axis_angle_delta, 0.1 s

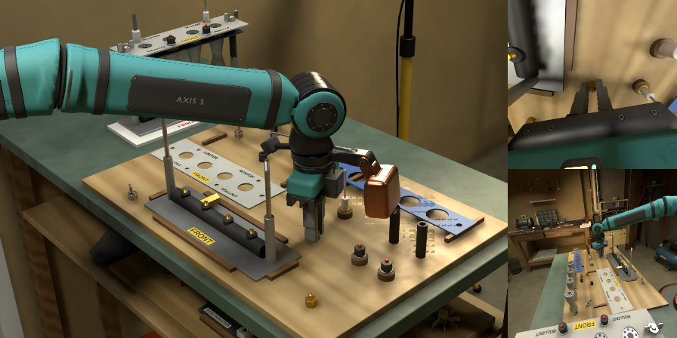R 764 -146 882, 0 0 -100, 79 61 0, 15. Camera 218 -1101 1608, 37 79 -48, 89 -44 -5

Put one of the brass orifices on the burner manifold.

position: -1.4 1.9 2.9; rotation: 0.03 0.05 1.00 1.8; gripper: 0.9
